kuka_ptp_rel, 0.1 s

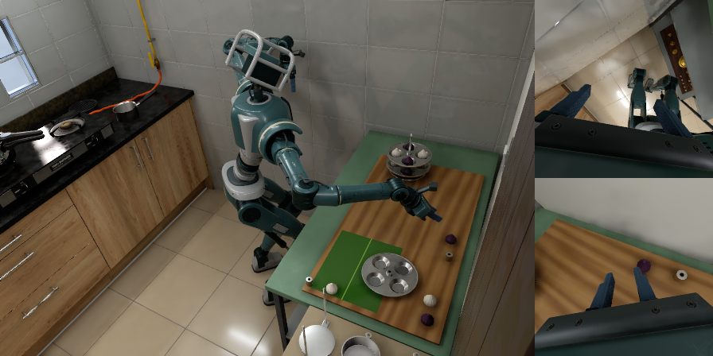R joints 86 98 -91 89 -88 39 -1, 465 -628 112, 70 -10 -70, -15 -99 0, 35. L joints 14 116 21 132 133 -96 46, 251 299 267, 0 0 -100, 0 -100 0, 110. Torso joints 292. Base. Camera -265 -1489 1143, 15 78 -61, 95 -27 -12

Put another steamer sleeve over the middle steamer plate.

R: PTP_REL {A1 -0.09, A2 -1.05, A3 -0.47, A4 -5.44, A5 4.94, A6 0.36, A7 -6.17}
L: PTP_REL {A1 0.04, A2 0.01, A3 0.02, A4 -0.04, A5 0.05, A6 -0.06, A7 -0.02}
